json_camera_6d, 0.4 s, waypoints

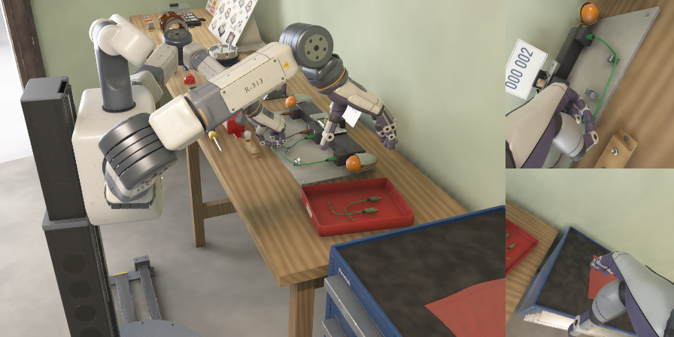R 190 -51 1038, 2 86 50, 99 -10 14, 96, tips 15 -12 123, 21 106 124, 4 106 125, -13 107 122, -28 104 102. L 63 -69 1764, 3 74 67, -100 -3 7, 0, tips 17 -38 106, 19 -51 108, 7 -44 67, -10 -42 60, -22 -40 55. Base. Camera 839, -2 -86 -50
{"right": {"position": [0.190, -0.051, 1.038], "rotation": [-0.169, -0.495, 0.853, 0.986, -0.099, 0.138], "gripper": 0.096, "thumb": [0.015, -0.012, 0.123], "index": [0.021, 0.106, 0.124], "middle": [0.004, 0.106, 0.125], "ring": [-0.013, 0.107, 0.122], "little": [-0.028, 0.104, 0.102]}, "left": {"position": [0.063, -0.069, 1.764], "rotation": [-0.072, 0.671, -0.738, -0.997, -0.027, 0.072], "gripper": 0.000, "thumb": [0.017, -0.038, 0.106], "index": [0.019, -0.051, 0.108], "middle": [0.007, -0.044, 0.067], "ring": [-0.010, -0.042, 0.060], "little": [-0.022, -0.040, 0.055]}, "base": [0.000, 0.000, 0.000]}

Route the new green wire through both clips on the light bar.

{"right": {"position": [0.191, -0.050, 1.039], "rotation": [-0.168, -0.495, 0.853, 0.986, -0.098, 0.138], "gripper": 0.096, "thumb": [0.015, -0.012, 0.123], "index": [0.021, 0.106, 0.124], "middle": [0.004, 0.106, 0.125], "ring": [-0.013, 0.107, 0.122], "little": [-0.028, 0.104, 0.102]}, "left": {"position": [0.072, -0.087, 1.765], "rotation": [0.212, 0.658, -0.723, -0.977, 0.118, -0.178], "gripper": 0.000, "thumb": [0.017, -0.041, 0.105], "index": [0.019, -0.048, 0.106], "middle": [0.007, -0.044, 0.067], "ring": [-0.010, -0.042, 0.060], "little": [-0.022, -0.040, 0.055]}, "base": [0.000, 0.000, 0.000]}
